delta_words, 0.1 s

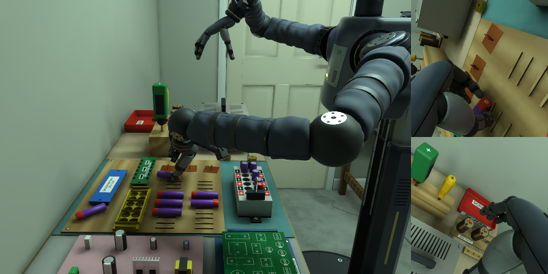R 34 144 1182, 0 100 0, -100 0 6, 96, tips 15 -12 123, 21 106 124, 4 106 125, -13 107 122, -28 104 102. L -74 414 810, -39 91 13, -32 0 -95, 13, tips 16 -27 125, 15 -67 125, 6 -43 74, -10 -40 66, -22 -39 59. Base. Camera 430, 0 35 94, 100 -1 0

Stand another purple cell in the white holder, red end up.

R right 0 L down 2 tipaway 0 close 1t500500500i500500500m500500500r500500499l500500500 B500500500
